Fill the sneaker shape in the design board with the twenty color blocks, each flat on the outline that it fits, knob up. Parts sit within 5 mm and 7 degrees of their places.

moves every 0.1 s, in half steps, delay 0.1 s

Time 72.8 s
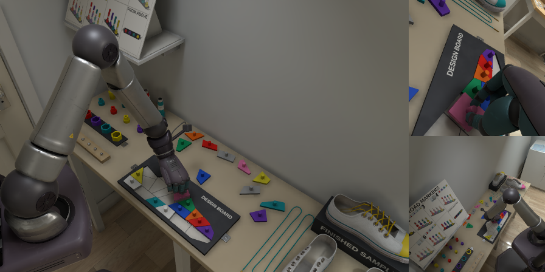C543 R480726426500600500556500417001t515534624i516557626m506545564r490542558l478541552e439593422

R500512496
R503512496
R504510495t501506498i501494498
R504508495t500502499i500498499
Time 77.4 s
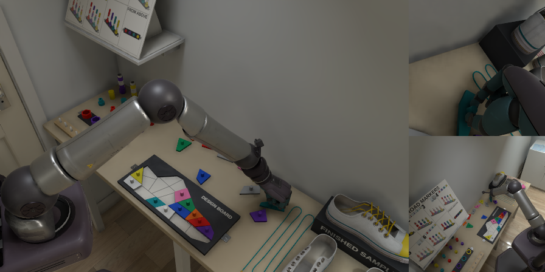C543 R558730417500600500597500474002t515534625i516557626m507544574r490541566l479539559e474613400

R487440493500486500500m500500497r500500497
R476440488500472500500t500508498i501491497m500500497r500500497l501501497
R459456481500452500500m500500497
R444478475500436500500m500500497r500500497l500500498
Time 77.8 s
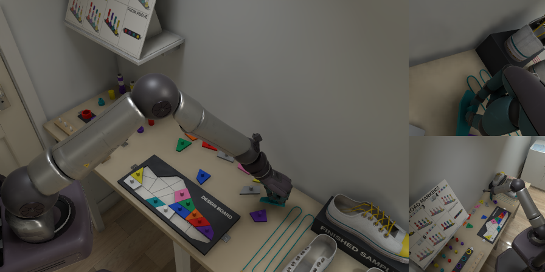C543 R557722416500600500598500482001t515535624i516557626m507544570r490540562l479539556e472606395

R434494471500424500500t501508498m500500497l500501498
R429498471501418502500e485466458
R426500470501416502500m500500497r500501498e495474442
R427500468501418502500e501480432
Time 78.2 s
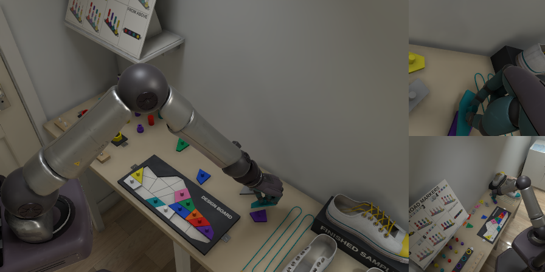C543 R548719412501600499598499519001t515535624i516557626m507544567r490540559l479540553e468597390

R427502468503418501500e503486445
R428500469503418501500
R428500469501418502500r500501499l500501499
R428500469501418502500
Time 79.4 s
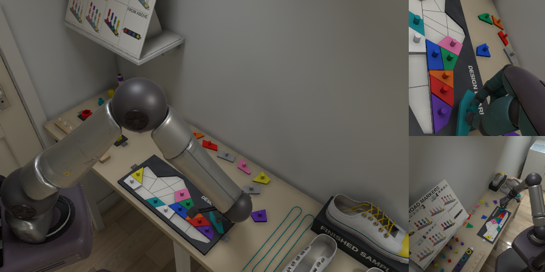C543 R508719396500600500475500597001t515535624i516557626m507544564r490542557l478542552e469595373

R440510475500426500500
R451522478500438500500
R465532484498456501500
R479534490498474501500
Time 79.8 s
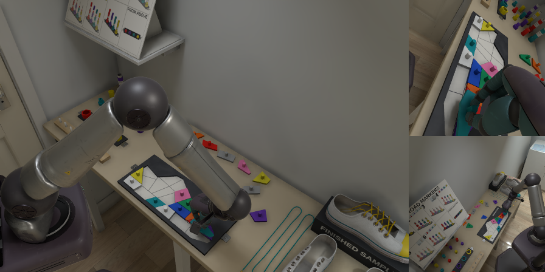C543 R496721391500600500434500575001t515535624i516557626m507544564r490542557l478542552e470596375

R489524497500488500500
hold
hold
hold
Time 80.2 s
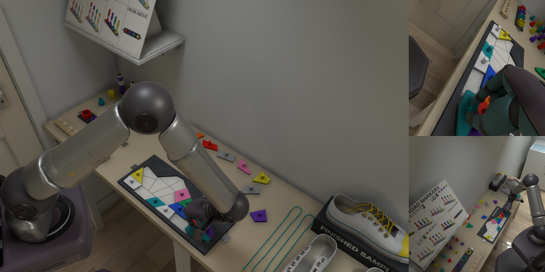C543 R494725390500600500426500567001t515535624i516557626m507544564r490542557l478542552e472598376

hold
hold
R500500500
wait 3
R497502499500492500500
R497504499500486500500
R497508499
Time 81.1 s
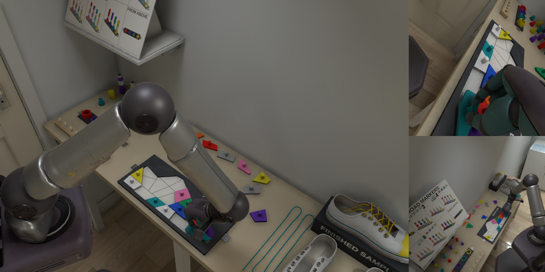C543 R494726390500600500425500566001t515535624i516557626m507544564r490542557l478542552e472599376

R499510498500494500500
R499512498
R502510499t500506498i501493498
R500508500t500502499i500498499
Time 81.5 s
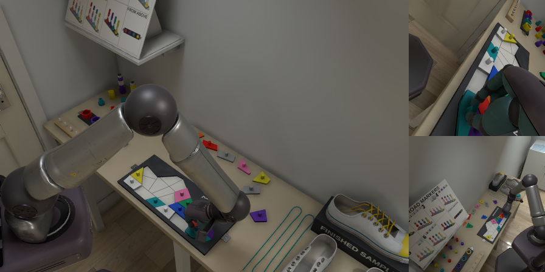C543 R494728390500600500421500562001t515535624i516557626m507544564r490542557l478542552e473601376

R500504500t500499500i500501500
R499502498500498500500t500497500i500503500
R499496498t500495500i499505500
R499476498500500500500t500494500i499507500m500499504r500499504l500500502
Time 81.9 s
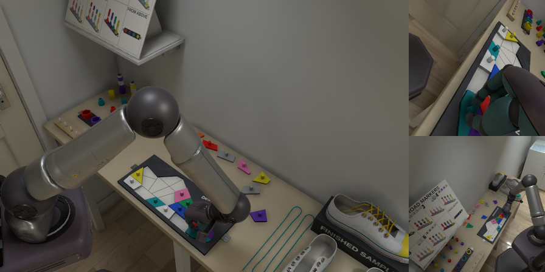C543 R494729390500600500421500562003t515534624i516559626m507544564r490542557l478542552e474602376

R502450504500504500500t500497500i499505500m500500504l500498505
R512430514500516500500i500502500m500500504l500499504e467458506
R528424528500530500500m500498504r500500502
R551444551500552500500m499498504r500500502l500500502
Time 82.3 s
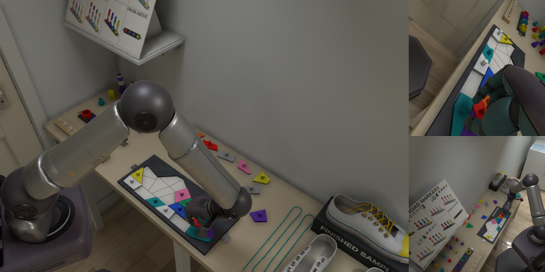C543 R494723390500600500422500563011t515529624i515565626m507544568r490541561l478540555e471597376

R569472566500570500500
R580492578500582500500m500500502r500500502
R585498582500588500500m500501502r500500502l500500501
R584498585502590499500e500506527
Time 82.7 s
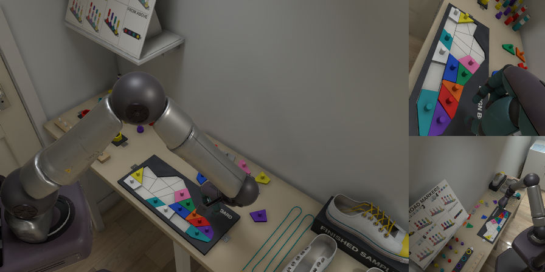C543 R506715401500600500453500588010t515529624i515565626m506542572r490541563l478540558e468594378

R584500585502590499500r500499502l501499502
R586500584501590497500m500501501
R588500583499590498500m500501501
R586500584499590498500
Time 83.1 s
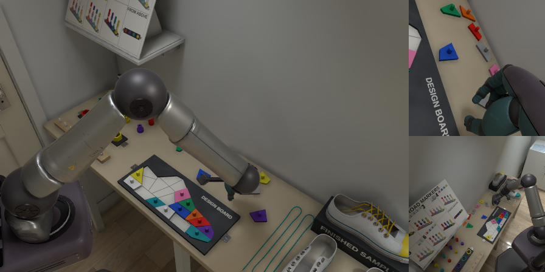C543 R522715417499600500507500600010t515529624i515565626m506543573r490540566l479539559e468595383

R586500584501590497500
R586500584501590497500e485524589
R584504581499590498500
R578520577499582498500
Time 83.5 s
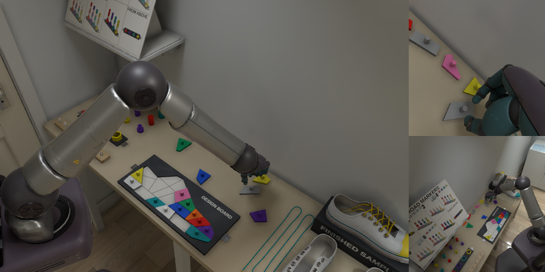C543 R538715432499600500559501581010t515529624i515565626m506543574r490540566l479539560e467598394

R566536567499570498500
R547546548500548496500
R528544528500528496500
R512530510500514496500
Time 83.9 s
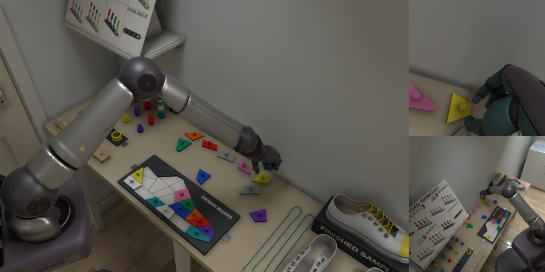C543 R550720444499600500588501548010t515529624i515565626m506543574r490540566l479539560e462610416

R503514501499506498500
hold
hold
hold
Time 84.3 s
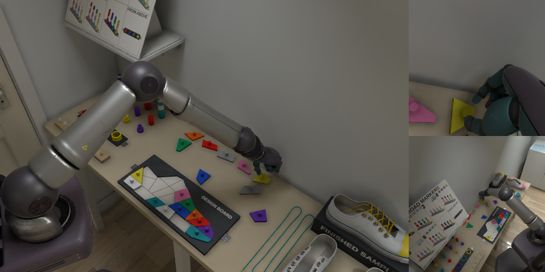C543 R552724446500600500591500542010t515529624i515565626m506543574r490540566l479539560e462614420

hold
hold
R499498494
hold
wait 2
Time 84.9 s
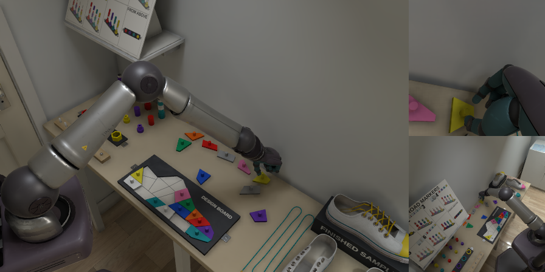C543 R552724445500600500591500542010t515529624i515565626m506543574r490540566l479539560e462614420

R501508497
R501518497
R501526497
R499528498t500505500i500494500
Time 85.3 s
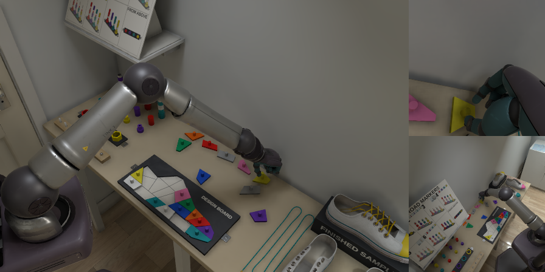C543 R552726445500600500591500542010t515529624i515565626m506543574r490540566l479539560e463615420

R498524496
R498516496t500505500i501493500
Rt500504500i501493500
R499502498t500504500i501493500
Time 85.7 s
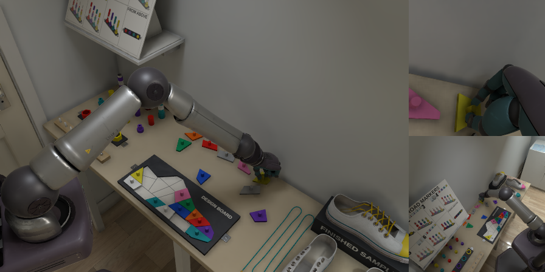C543 R552730445500600500591500542003t515534624i516559626m506543574r490540566l479539560e465618419

R499500498t500502499i500496498
R499496498t501507498i501493497m500500498r500501498l500500498
R498480496t501508497i501493496m500500497r500500497
R494458496t501509497i501491497m500500497l501500497e477478512
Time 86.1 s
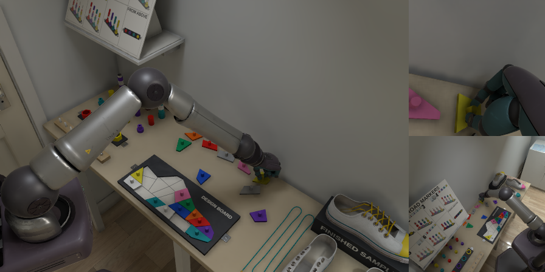C543 R552730445500600500591500542001t515534624i516557626m506544573r490540565l479539559e465618418

R473440491500504500500t501509498m500500497r500500497
R450438485500508500500t501508498m500500497r500500497l501500498
R417456475500514500500m500500497l500500498
R393480467501516502500m500500497r499500497l500500498
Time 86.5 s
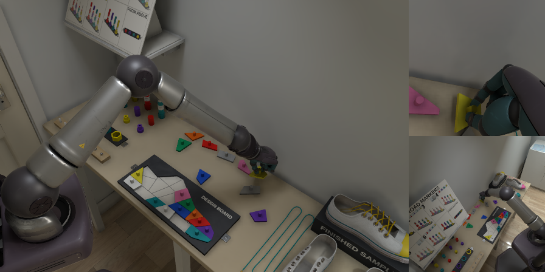C543 R547721444500600500592500539001t515534624i516557626m506544569r491540561l479539556e460610420

R391496466501516502500
R406500470500514500500m500500497r500501498l500501498
R419498474500512500500
R419498478500512500500
